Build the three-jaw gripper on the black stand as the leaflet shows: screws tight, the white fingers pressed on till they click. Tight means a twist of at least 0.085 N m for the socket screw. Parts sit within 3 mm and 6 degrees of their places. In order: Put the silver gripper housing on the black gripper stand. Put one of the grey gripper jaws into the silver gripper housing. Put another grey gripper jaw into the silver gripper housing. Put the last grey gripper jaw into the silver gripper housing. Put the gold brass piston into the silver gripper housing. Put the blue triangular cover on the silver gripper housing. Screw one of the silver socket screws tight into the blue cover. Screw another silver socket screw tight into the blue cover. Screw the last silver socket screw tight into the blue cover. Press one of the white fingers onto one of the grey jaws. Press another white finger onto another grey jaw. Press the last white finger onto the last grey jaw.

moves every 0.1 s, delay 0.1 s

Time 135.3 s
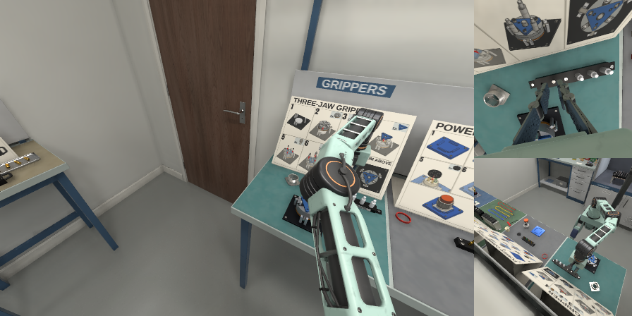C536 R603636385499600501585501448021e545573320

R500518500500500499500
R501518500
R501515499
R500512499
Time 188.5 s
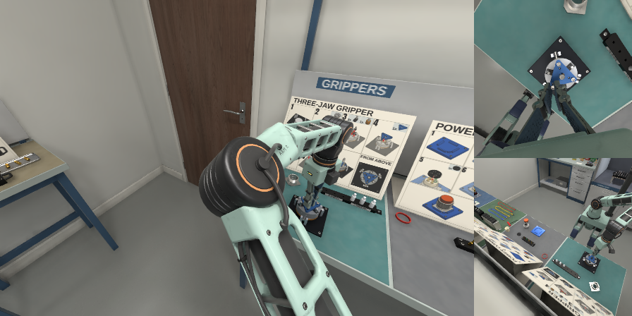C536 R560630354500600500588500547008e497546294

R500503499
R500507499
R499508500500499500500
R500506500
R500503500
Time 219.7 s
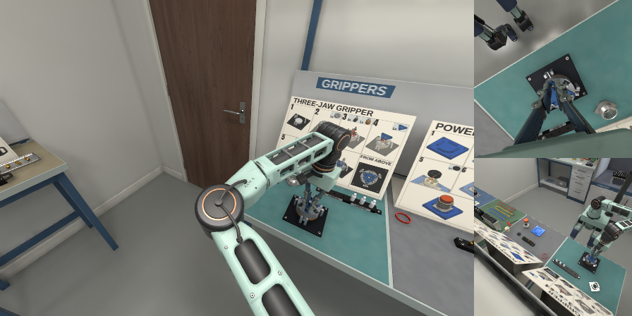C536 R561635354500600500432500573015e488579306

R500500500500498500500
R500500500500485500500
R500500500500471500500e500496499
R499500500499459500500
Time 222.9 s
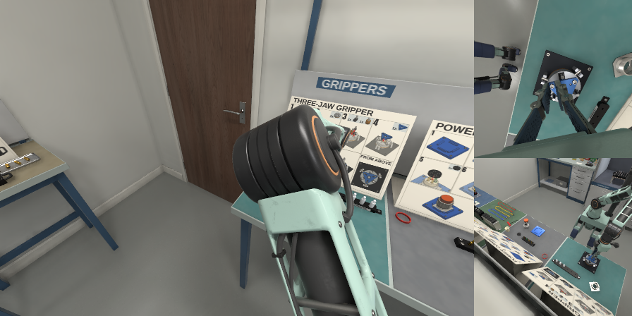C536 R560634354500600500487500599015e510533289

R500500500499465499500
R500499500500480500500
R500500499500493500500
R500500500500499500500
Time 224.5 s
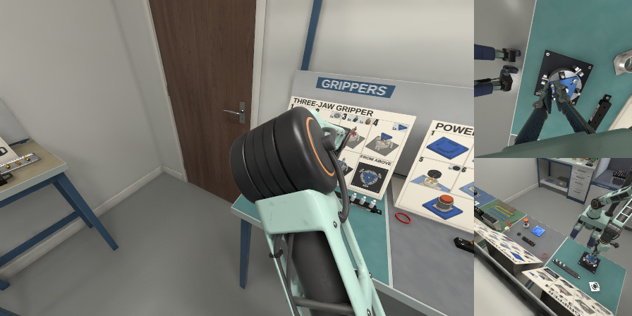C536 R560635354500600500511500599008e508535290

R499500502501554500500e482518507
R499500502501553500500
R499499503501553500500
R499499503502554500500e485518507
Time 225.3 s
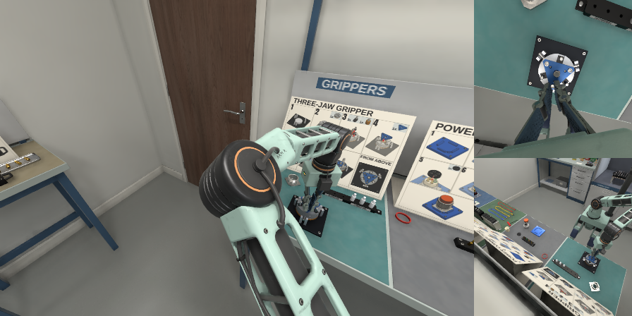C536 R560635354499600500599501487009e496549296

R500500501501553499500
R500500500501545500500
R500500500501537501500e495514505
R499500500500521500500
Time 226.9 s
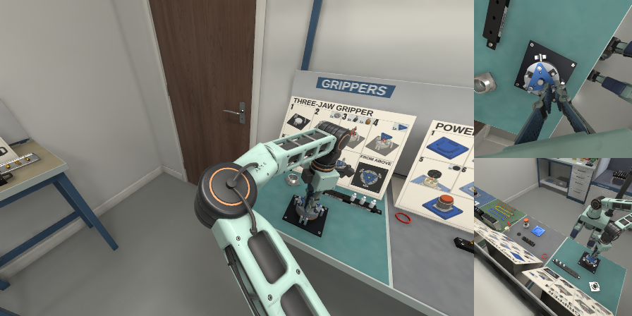C536 R560635354500600500512500401009e490561300

hold
hold
R500500501501500500514
R500500501501500500506
hold
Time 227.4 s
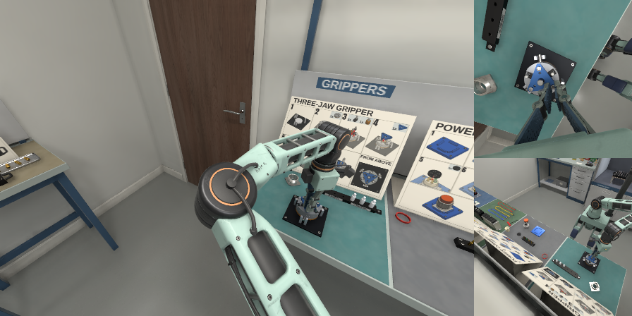C536 R560635354500600500510500401009e490561300

R500500500
hold
hold
R502488499500499499500
R505477499500498498500
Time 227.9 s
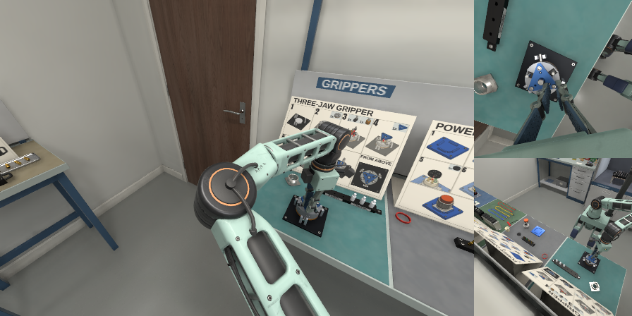C536 R560635354500600500511500401015e490561300

R514478500500494495500e501496499
R525485501501490491535e499502500
R531493501502488488500
R532497500503487487500
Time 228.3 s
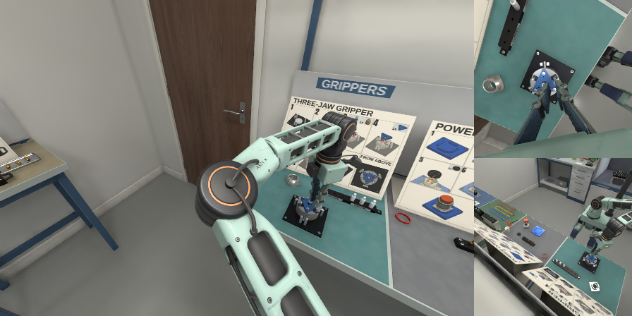C536 R566626354508600502519500402016e491560299

R532500501504487487500
R531502501505487488500
R532503501505487488500
R532503501506487488500
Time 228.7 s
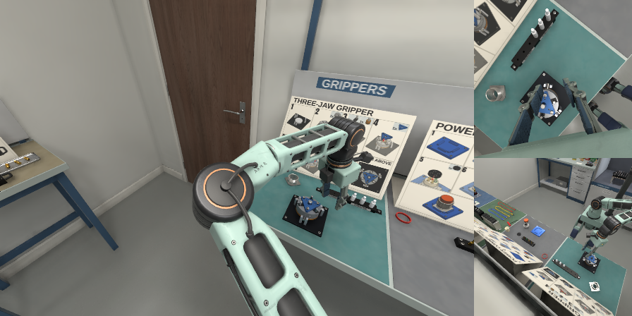C536 R581626354525596511538500408050e489560299

R531503501506487488500e497500498
R531503501507487489500e500497499
R532503501508487489500
R532503501508487489500
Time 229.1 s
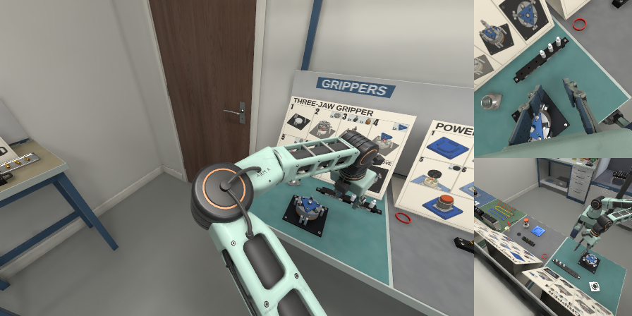C536 R594628355537589525556500417050e489559298

R531502501508487490500
R532503501509487490500e521485504
R533504500510488491500e524492510
R532505501510488491500e527501516
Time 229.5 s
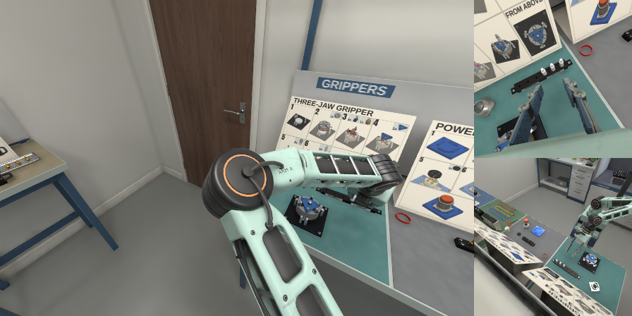C536 R608629355543579544571500430050e496553299

R532507503510487492500e531510522
R531509505509488493500e533519526
R524511507507492495500
R516513508505495497500
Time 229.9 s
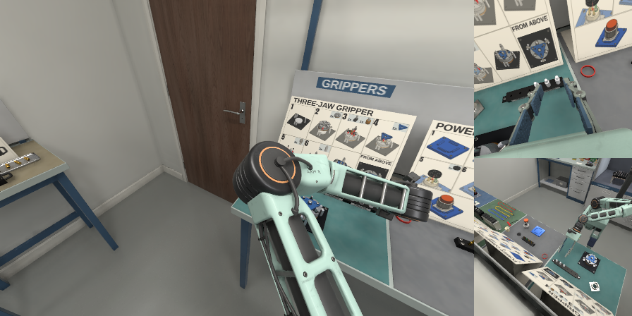C536 R622632356542567561583500444050e509556308

R508509506
hold
hold
hold
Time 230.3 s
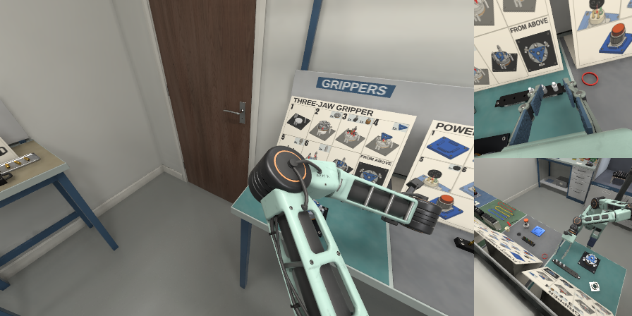C536 R626635358541563566585500448050e515561312

hold
R500500500500500500476
hold
hold
hold
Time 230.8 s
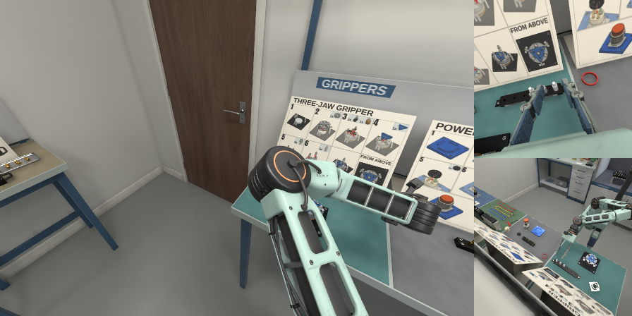C536 R626635358541563566585500447039e515561312

hold
hold
R500501500
R502507504
R505513507
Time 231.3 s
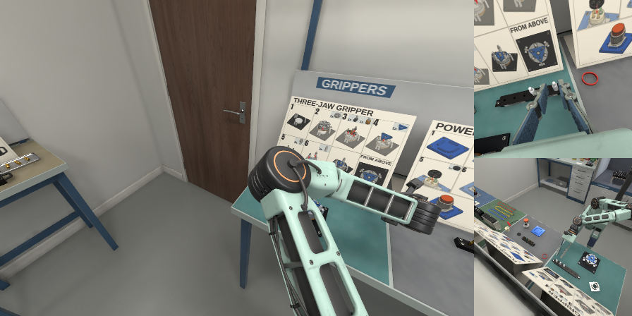C536 R626636358541563566585500447026e515561312

R506515508
R505514508
R504512507
R504511506
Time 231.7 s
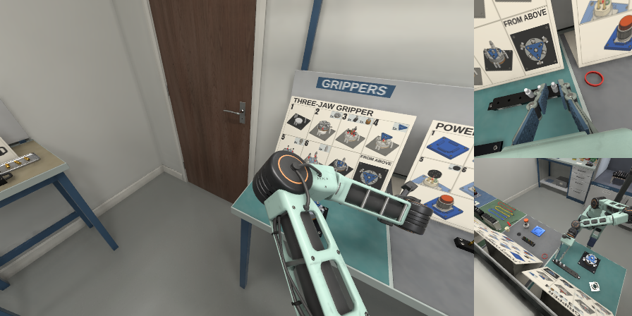C536 R629642362541563566585500447026e518566315

R504510506
R503508505
R502505503
hold
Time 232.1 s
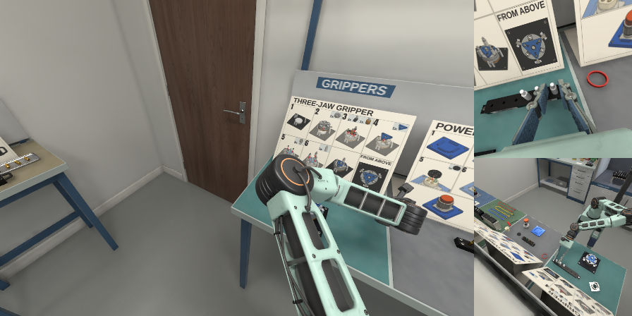C536 R630646364541563566585500447026e520569317

hold
R500499500500500500474
hold
R500500500
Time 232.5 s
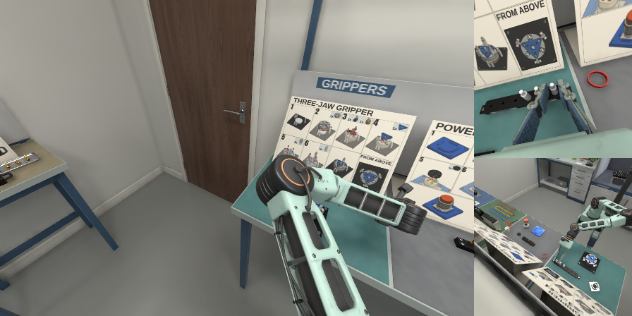C536 R630646364541563566585500447019e520569317

hold
hold
hold
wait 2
R500491500
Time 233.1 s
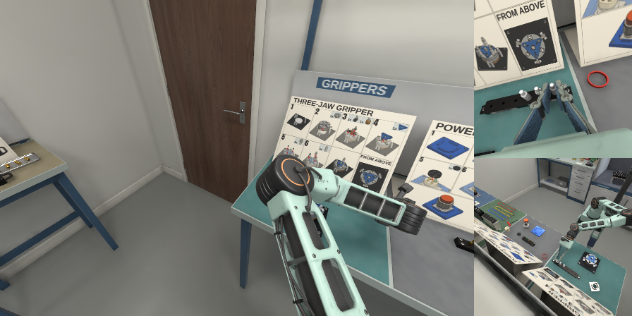C536 R630646364541563566585500447014e520569317

R500482500
R500478499
R500481500e497489495
R500489500e498496498
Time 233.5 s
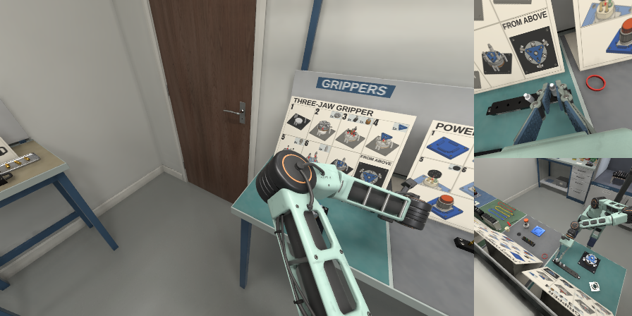C536 R630640364541563566585500447014e519565315

hold
hold
hold
R491498492500498500500
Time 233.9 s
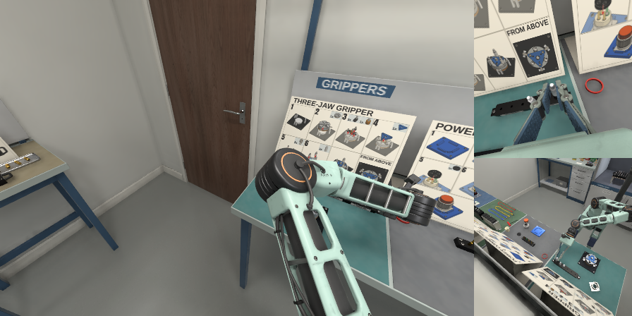C536 R630637364541563566585500448014e519564314

R481496484500495500500
R471493483500489500500
R465492486500484500500
R464492490500482500500
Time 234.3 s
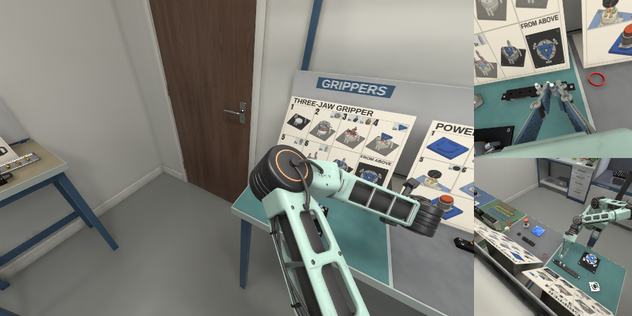C536 R621635359533563570590500457014e516561312

R463492493500481500500
R464492495499481501500e500490495
R465492495499481501500
R465492496500481500500
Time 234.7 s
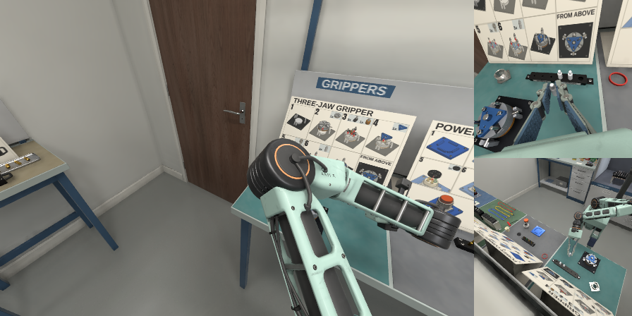C536 R605631356513563577599500483014e514555309

R465492496500481500500
R464492496499480500500
R464492496499480501500
R465492495500481501500e500494496
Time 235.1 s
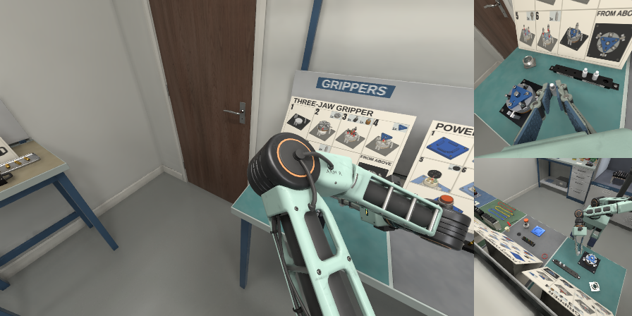C536 R590628354492563577599499511014e514551306

R465492495500481500500
R466493496500481500500
R469495496500483501500
R476501497499487501500
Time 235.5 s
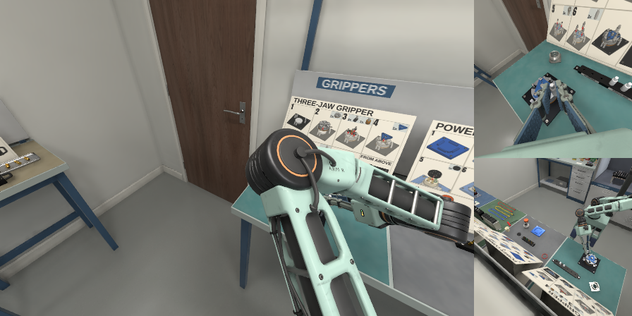C536 R575624352471563572593499537014e513548304

R484505498499491500500
R492505499500495500500
hold
R500500500
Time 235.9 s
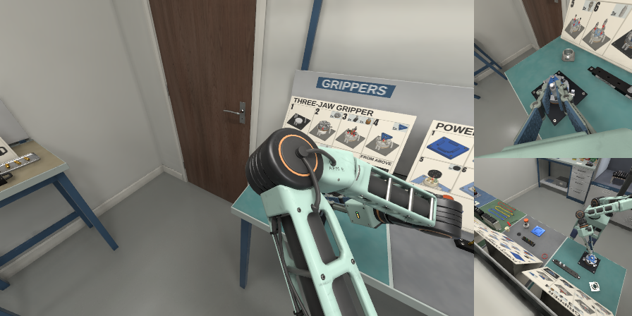C536 R569625351463563569588500548014e513548304

hold
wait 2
R500504500
R500509501
R500509501e501508506
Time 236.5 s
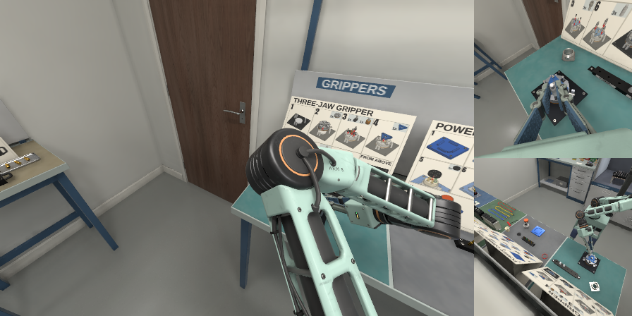C536 R569626351463563569588500548014e513548304

R501506500e500506505
R501503500
R500503500
hold
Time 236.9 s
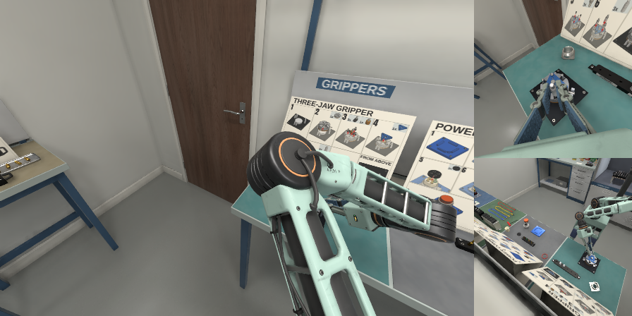C536 R569629351463563569588500547014e514550306

hold
hold
R500503500
R500506500
R500507500
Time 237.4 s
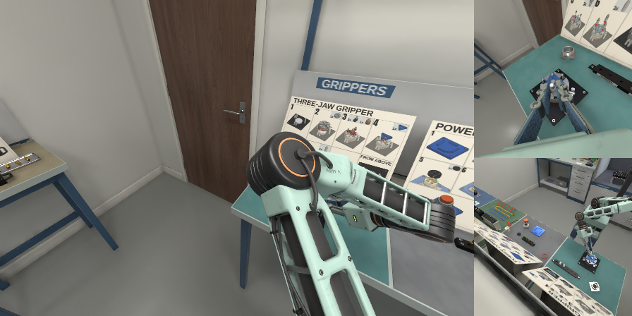C536 R569630351463563569588500548014e514551306

R500507500
R500506500
R500505500
R500505500
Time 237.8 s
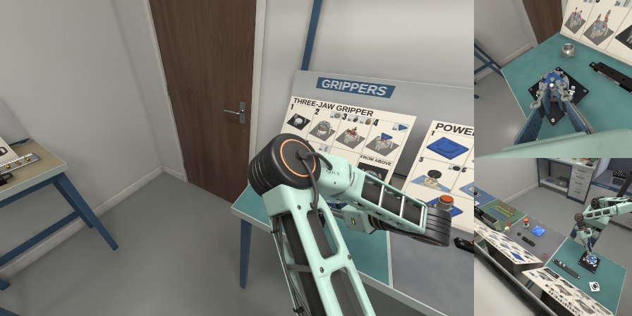C536 R569632352463562569588500548014e515552307

R500506500
hold
hold
hold
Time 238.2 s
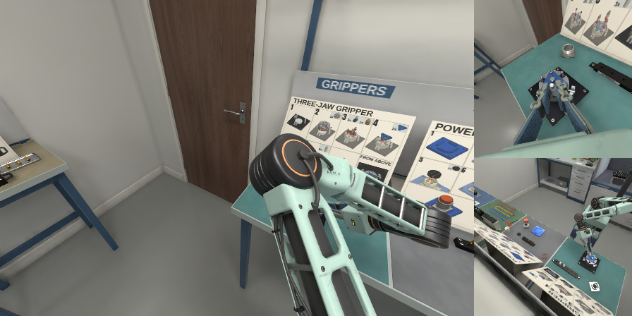C536 R569633352463562569588500548014e515552308

R500504501
R500502501
R500500500
R500498500
hold
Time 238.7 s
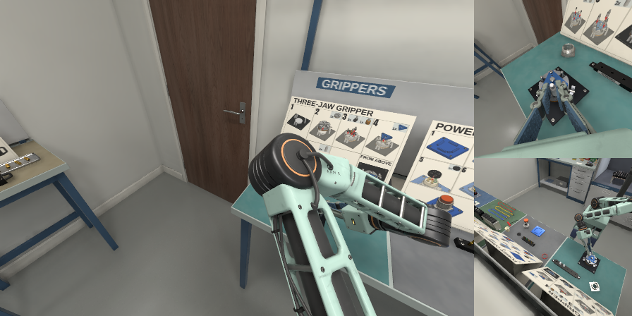C536 R569632351463563569588500547014e515552307

R500498501
hold
R500498500
hold
hold
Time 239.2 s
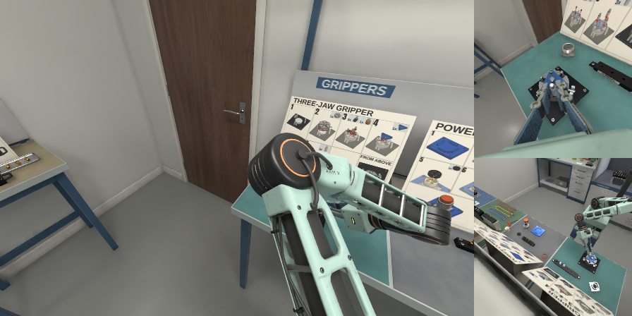C536 R569632351463563568588500548014e514551307

R500498500501500500514
R500498500501500500512
hold
hold
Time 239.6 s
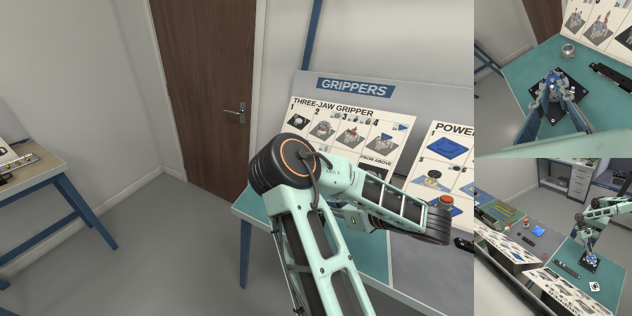C536 R569632352463563569588500548025e514551307

hold
hold
R505494491e507490495
R512488484e515480491
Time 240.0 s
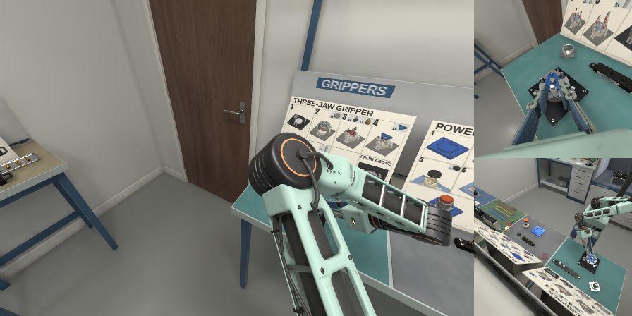C536 R569631351463563569588500548026e514551306

R525488486499502500500e523485496
R537492494499503500524e530496505
R546498504500504500500e535506511
R553502511500505500500e540511513
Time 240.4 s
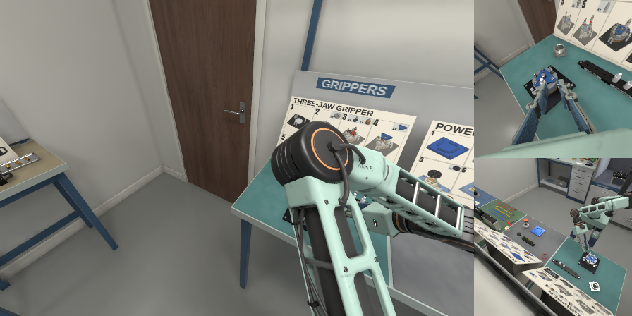C536 R581627347465563570589500545030e524546305

R554503514500506500500e539514512
R554503514500507500500e537515510
R554504514500507499500e537515508
R554504514500507499500e536515506
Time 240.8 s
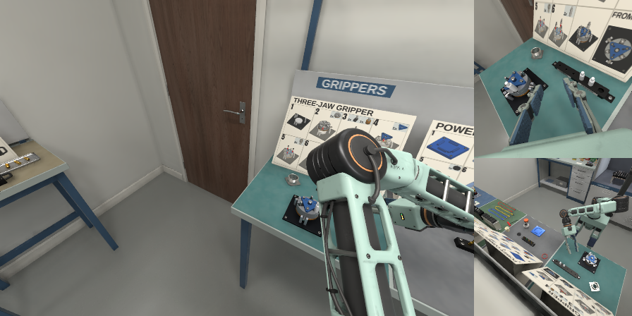C536 R604628352471563572593500537050e541551310

R551506515500506499500e534516504
R543510516500506499500e529517503
R528513516e518515504
R514514515501503499500e509512504
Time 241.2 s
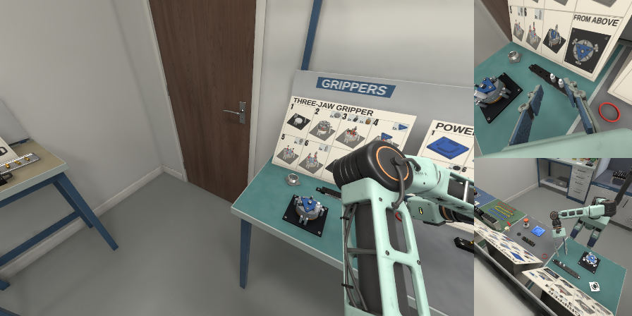C536 R625631359477564574595500530050e557558312

R505510510e502507503
hold
hold
hold
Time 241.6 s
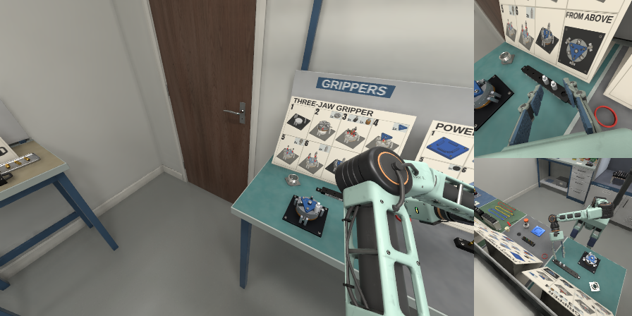C536 R627635362478563575596500528050e559562313

hold
hold
R498507504500500501476
R496513509
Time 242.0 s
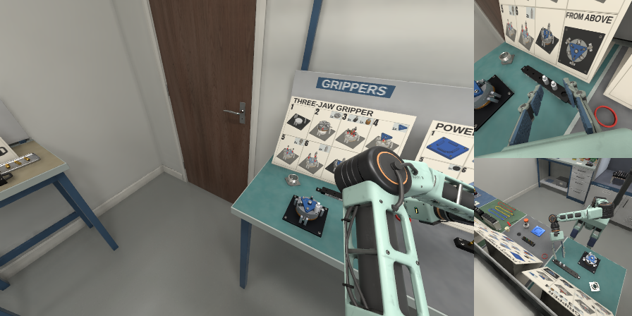C536 R627635362478563575596499528050e559562313

R496516511
R497514510
R497513508
R497510507
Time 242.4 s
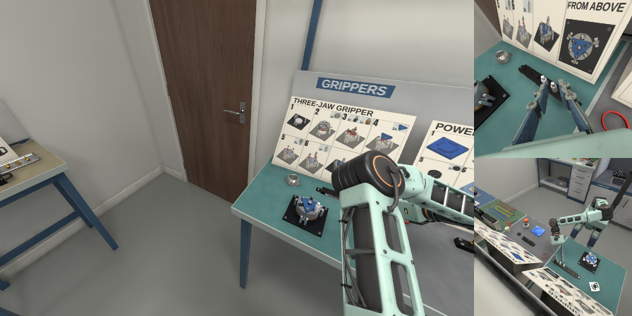C536 R626641366478563574596500528026e559565315

R498509507
R499508506
R499505503
R499502501
